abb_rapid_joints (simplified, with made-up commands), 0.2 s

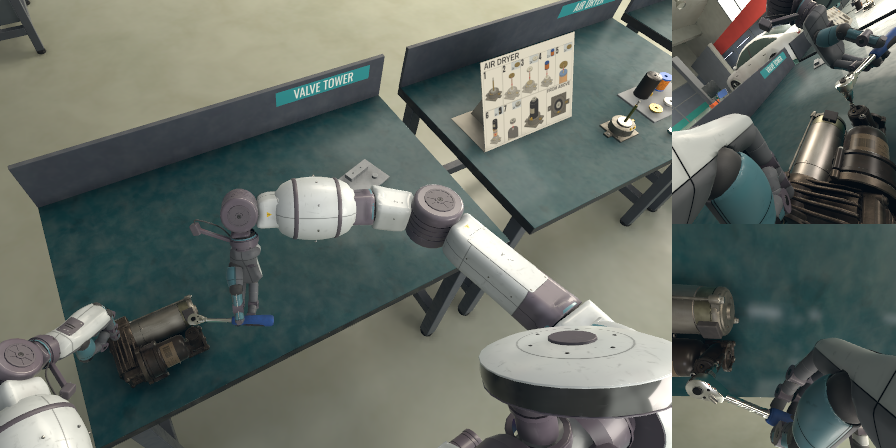R joints 123 2 -84 64 -61 96 -76, 674 274 127, -79 52 -33, 18 -32 -93, 13, tips 21 41 153, 34 71 154, 9 76 154. L joints 111 69 -70 70 125 -68 -63, 812 538 97, 12 -16 -98, -55 81 -20, 0, tips 30 -54 100, 25 -62 154, 8 -54 93. Torso joints 276. Base. Camera 209 402 1134, 45 -37 -81, -58 -81 5
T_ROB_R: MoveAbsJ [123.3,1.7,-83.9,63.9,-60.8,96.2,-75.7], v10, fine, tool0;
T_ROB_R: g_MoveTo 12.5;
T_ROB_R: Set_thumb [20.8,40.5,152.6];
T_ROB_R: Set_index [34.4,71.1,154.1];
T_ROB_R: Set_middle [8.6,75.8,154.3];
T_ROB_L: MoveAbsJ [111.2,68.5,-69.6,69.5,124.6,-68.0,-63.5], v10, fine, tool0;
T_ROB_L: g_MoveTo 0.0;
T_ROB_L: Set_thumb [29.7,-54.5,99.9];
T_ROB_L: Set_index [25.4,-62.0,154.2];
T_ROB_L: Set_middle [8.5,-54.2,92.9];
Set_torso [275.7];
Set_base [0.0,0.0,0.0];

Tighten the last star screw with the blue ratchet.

T_ROB_R: MoveAbsJ [125.8,-5.7,-88.4,48.5,-59.3,105.4,-93.8], v400, fine, tool0;
T_ROB_R: g_MoveTo 0.1;
T_ROB_R: Set_thumb [34.9,87.1,129.1];
T_ROB_R: Set_index [31.6,58.4,149.1];
T_ROB_R: Set_middle [6.8,47.0,137.3];
T_ROB_L: MoveAbsJ [110.5,67.9,-70.3,68.7,124.1,-67.9,-64.2], v50, fine, tool0;
T_ROB_L: Set_thumb [29.7,-54.3,99.8];
T_ROB_L: Set_index [25.1,-66.6,154.8];
T_ROB_L: Set_middle [8.2,-54.0,92.5];
Set_torso [274.2];
